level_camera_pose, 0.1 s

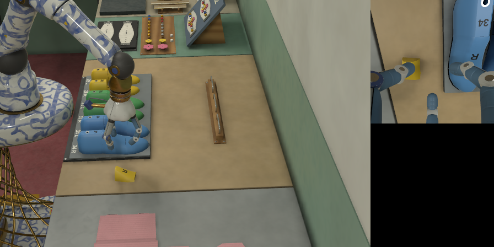R -216 979 1366, -11 99 0, 51 5 86, 58, tips 0 -37 147, 32 19 147, -32 19 147. Base. Camera 1078, -1 56 83, 100 2 0
R446745592489599500551505586058t500500500i500500500m500500500 B500500500

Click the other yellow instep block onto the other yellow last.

R449747584496600500554502584059
